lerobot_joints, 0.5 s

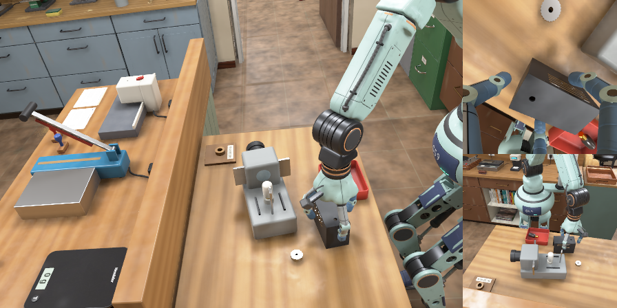R joints -30 32 98 -7 42 120, 429 258 866, 0 -1 -100, 9 -100 1, 87, tips 0 -52 147, 45 26 147, -45 26 147. Torso joints 245. Base. Camera 603 901 1594, 5 -79 -61, -99 4 -13
{"j1.pos": -29.9, "j2.pos": 32.1, "j3.pos": 98.0, "j4.pos": -7.4, "j5.pos": 42.1, "j6.pos": 119.8, "grip.pos": 61, "thumb_x.pos": 0.0, "thumb_y.pos": -51.7, "thumb_z.pos": 146.7, "index_x.pos": 44.7, "index_y.pos": 25.9, "index_z.pos": 146.8, "middle_x.pos": -44.5, "middle_y.pos": 25.9, "middle_z.pos": 146.6, "t1.pos": 244.6, "forward.pos": 0.0, "left.pos": 0.0, "turn_left.pos": 0.0}

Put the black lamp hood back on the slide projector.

{"j1.pos": -29.9, "j2.pos": 32.4, "j3.pos": 98.2, "j4.pos": -7.4, "j5.pos": 41.5, "j6.pos": 119.9, "grip.pos": 45, "thumb_x.pos": 0.0, "thumb_y.pos": -39.7, "thumb_z.pos": 146.7, "index_x.pos": 34.7, "index_y.pos": 19.9, "index_z.pos": 146.8, "middle_x.pos": -34.5, "middle_y.pos": 19.9, "middle_z.pos": 146.6, "t1.pos": 244.7, "forward.pos": -0.2, "left.pos": -0.1, "turn_left.pos": 0.0}
